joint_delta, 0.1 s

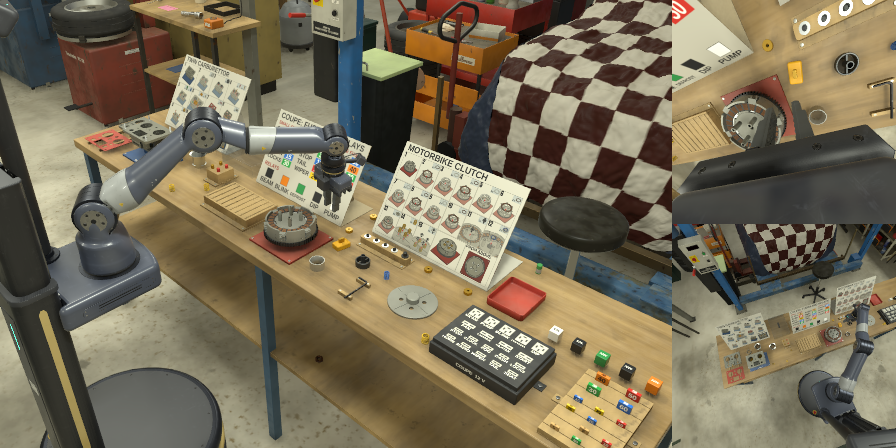R joints 37 60 34 10 87 -32, 589 -349 159, 9 14 -99, -8 -99 -15, 25. Torso joints 528. Base. Camera -509 -1438 1099, 60 59 -55, 70 -72 0

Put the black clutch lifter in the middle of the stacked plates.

R473529434424529493500 B500500500
